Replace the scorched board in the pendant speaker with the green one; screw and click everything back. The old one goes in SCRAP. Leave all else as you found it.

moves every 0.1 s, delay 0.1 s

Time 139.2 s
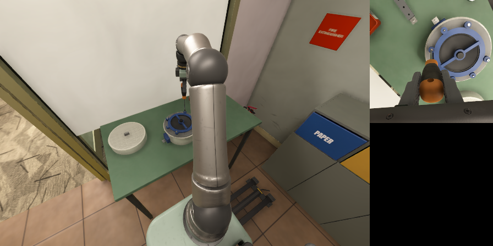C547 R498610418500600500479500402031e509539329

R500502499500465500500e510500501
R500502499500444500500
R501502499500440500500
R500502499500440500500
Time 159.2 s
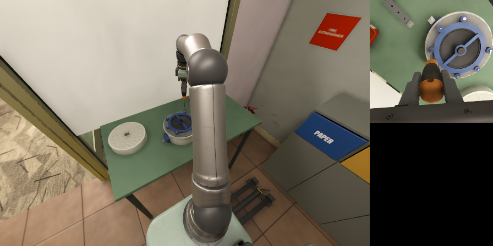C547 R498610417500600500504500400031e512539329

R501503499500440500500
R501503499500440500500
R501503499500439500500
R501503500500439500500
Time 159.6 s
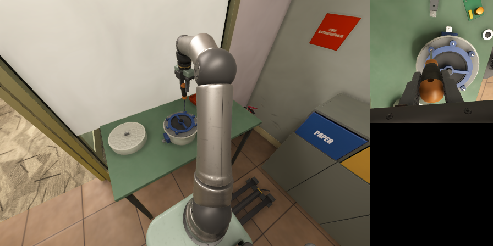C547 R498610417500600500573500432031e516539329

R501502500500439500500
R501502500500440500500e515503503
R501503500500440500500
R502503501500439500500
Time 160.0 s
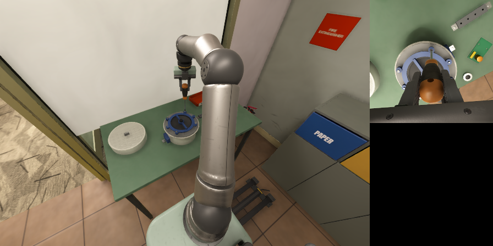C547 R498610417501600500599499515031e521540330

R501503501500439500500
R501503501500440500500
R501503501500440500500
R501503502500439500500e516507506
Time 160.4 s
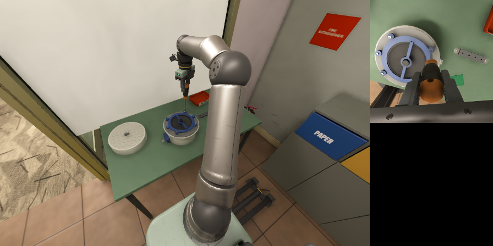C547 R499610417500600500540500592031e527542331

R500503502500439500500
R500503502500439501500
R500503502500439500500
R500503502500440500500
